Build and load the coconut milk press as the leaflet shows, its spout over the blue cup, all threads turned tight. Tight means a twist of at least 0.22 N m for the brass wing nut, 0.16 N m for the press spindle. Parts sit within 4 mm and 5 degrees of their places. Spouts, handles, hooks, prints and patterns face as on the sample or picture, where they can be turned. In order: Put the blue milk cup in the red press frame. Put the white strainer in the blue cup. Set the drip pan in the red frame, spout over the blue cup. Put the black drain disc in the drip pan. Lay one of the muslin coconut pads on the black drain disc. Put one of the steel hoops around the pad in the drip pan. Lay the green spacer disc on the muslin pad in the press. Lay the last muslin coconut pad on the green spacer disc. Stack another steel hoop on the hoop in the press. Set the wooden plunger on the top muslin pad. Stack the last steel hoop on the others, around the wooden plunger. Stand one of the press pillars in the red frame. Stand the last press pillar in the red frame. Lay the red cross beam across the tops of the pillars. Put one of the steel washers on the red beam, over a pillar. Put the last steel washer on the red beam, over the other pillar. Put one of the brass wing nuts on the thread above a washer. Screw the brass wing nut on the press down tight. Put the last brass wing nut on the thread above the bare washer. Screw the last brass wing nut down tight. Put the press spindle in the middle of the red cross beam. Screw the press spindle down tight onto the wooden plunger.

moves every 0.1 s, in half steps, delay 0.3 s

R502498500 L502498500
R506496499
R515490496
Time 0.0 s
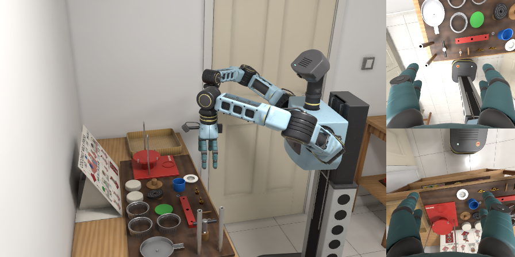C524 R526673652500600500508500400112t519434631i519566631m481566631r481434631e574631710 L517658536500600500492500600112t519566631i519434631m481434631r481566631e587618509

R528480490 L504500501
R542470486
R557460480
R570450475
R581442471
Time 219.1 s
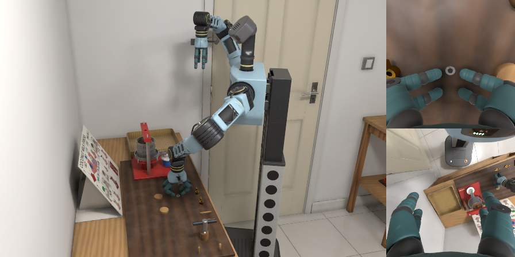C524 R515615706500600500486500401112t519434631i519566631m481566631r481434631e550583771 L487745604500600500402500478026t519521609i519479609m481479609r481521609e518643552

hold
Lt500495500i500505500m500505500r500495500
Lt500495500i500505500m500505500r500495500
Lt500495500i500505500m500505500r500495500
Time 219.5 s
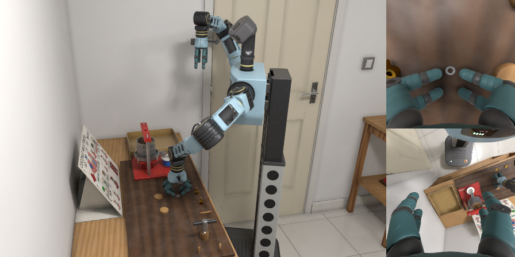C524 R515615706500600500486500401112t519434631i519566631m481566631r481434631e550583771 L487745604500600500402500478020t519518609i519482609m481482609r481518609e518643552

Lt500495500i500505500m500505500r500495500
Lt500495500i500505500m500505500r500495500
Lt500495500i500505500m500505500r500495500
Lt500495500i500505500m500505500r500495500
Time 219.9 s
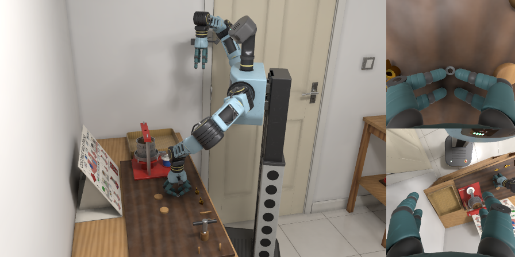C524 R515615706500600500486500401112t519434631i519566631m481566631r481434631e550583771 L487745604500600500402500478009t519512609i519487609m481487609r481513609e518643552

Lt500499499i500500499m500505500r500495500
Lt500500499i500500499m500505500r500495500
L502502500t500497497i500504497m500501498r500499498
Lt500497498
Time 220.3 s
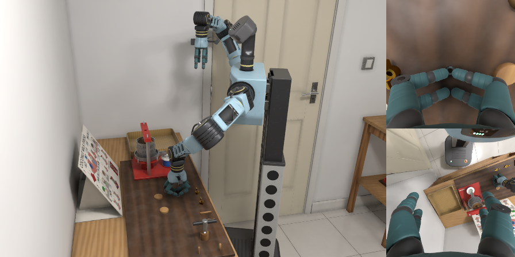C524 R515615706500600500486500401112t519434631i519566631m481566631r481434631e550583771 L487745604500600500402500478005t519509610i519489610m481493609r481507609e518643552

L502502502m500501498r500499498
Lm500501499
hold
hold
hold
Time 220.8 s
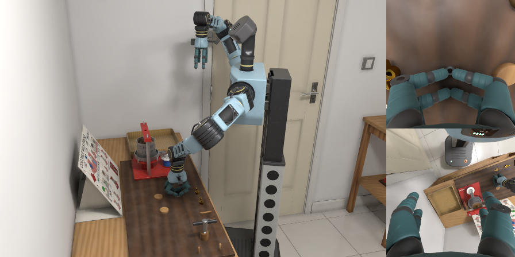C524 R515615706500600500486500401112t519434631i519566631m481566631r481434631e550583771 L487745604500600500402500478005t519509609i519489609m481493608r481507608e518643552

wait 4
L499480506
L496460514
L489430525
L483408536
L475392547
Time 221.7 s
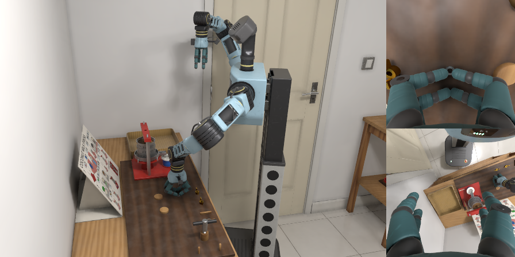C524 R515615706500600500486500401112t519434631i519566631m481566631r481434631e550583771 L487743604500600500402500478005t519509609i519488610m481493608r481507608e519643551

L472388555
L470386558
L468384560e461466523
L468384560
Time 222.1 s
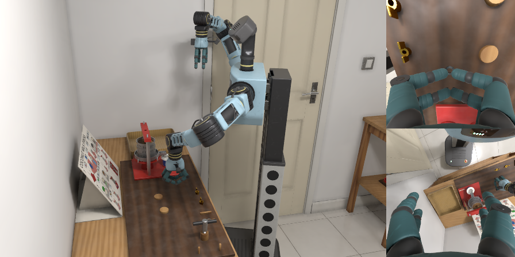C524 R515615706500600500486500401112t519434631i519566631m481566631r481434631e550583771 L483727611500600500402500478004t519509609i519488610m481493608r481507608e517639551

L467384562
L467388566
L462394571
L456412583
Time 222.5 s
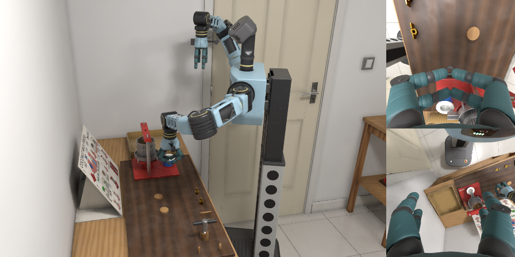C524 R515615706500600500486500401112t519434631i519566631m481566631r481434631e550583771 L477706621499600500402499478004t519509609i519488610m481493608r481507608e510633556

L448432596
L443456607500498500500t500498499i500505496
L440472613e437486608
L440484617e446486616
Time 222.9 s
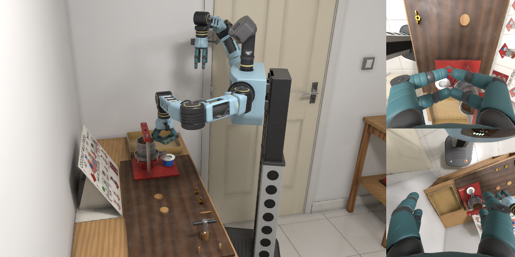C524 R515615706500600500486500401112t519434631i519566631m481566631r481434631e550583771 L470689635500600500402500478004t519509609i519488610m481493608r481507608e499628568

L438488617502500502500
L438492617
L438492615
L440496611
